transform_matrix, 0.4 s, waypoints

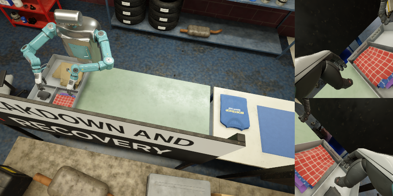R 605 -153 223, 7 6 -100, 99 15 8, 43, tips 15 18 124, 21 76 126, 4 76 125. L 608 107 224, 7 -6 -100, -99 15 -8, 40, tips 15 -20 124, 21 -74 126, 4 -74 126. Base. Camera 1258 823 1585, -46 -4 -89, -17 98 5
right matrix: -0.158 0.985 0.068 0.605 0.986 0.154 0.060 -0.153 0.049 0.077 -0.996 0.223; gripper: 0.043; thumb: 0.015 0.018 0.124; index: 0.021 0.076 0.126; middle: 0.004 0.076 0.125
left matrix: -0.157 -0.985 0.069 0.608 -0.986 0.153 -0.065 0.107 0.053 -0.079 -0.995 0.224; gripper: 0.040; thumb: 0.015 -0.020 0.124; index: 0.021 -0.074 0.126; middle: 0.004 -0.074 0.126
base: 0.000 0.000 0.000

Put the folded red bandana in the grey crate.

right matrix: -0.136 0.990 0.038 0.562 0.990 0.135 0.035 -0.178 0.029 0.043 -0.999 0.240; gripper: 0.054; thumb: 0.015 0.012 0.124; index: 0.021 0.080 0.126; middle: 0.004 0.081 0.126
left matrix: -0.133 -0.990 0.040 0.563 -0.990 0.131 -0.043 0.146 0.038 -0.045 -0.998 0.241; gripper: 0.053; thumb: 0.015 -0.014 0.124; index: 0.021 -0.080 0.126; middle: 0.004 -0.080 0.126
